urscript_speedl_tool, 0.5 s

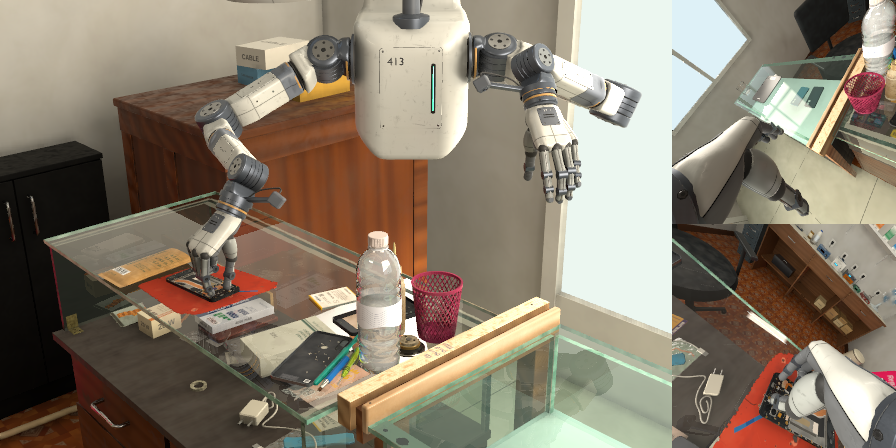R -244 711 1485, 0 100 -1, -71 0 -71, 13, tips 14 26 125, 15 63 126, 6 44 66, -10 42 59, -21 41 54. L 348 524 1477, 0 100 0, -17 0 99, 96, tips 15 12 123, 21 -106 124, 4 -106 125, -13 -107 122, -28 -104 102. Camera 738, -1 37 93, 100 3 0

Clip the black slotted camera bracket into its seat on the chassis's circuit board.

speedl(in_tool([0.000, 0.001, 0.003, 0.00, 0.00, 0.00]), a=5) # right
rq_move(255) # right
set_thumb([0.001, -0.013, 0.001]) # right
set_index([0.000, 0.017, 0.003]) # right
set_middle([0.000, 0.000, 0.004]) # right
set_ring([0.000, 0.000, 0.000]) # right
set_little([-0.001, 0.000, 0.002]) # right
speedl(in_tool([0.000, 0.000, 0.000, 0.00, 0.00, 0.00]), a=5) # left
rq_move(0) # left
set_thumb([0.000, 0.000, 0.000]) # left
set_index([0.000, 0.000, 0.000]) # left
set_middle([0.000, 0.000, 0.000]) # left
set_ring([0.000, 0.000, 0.000]) # left
set_little([0.000, 0.000, 0.000]) # left
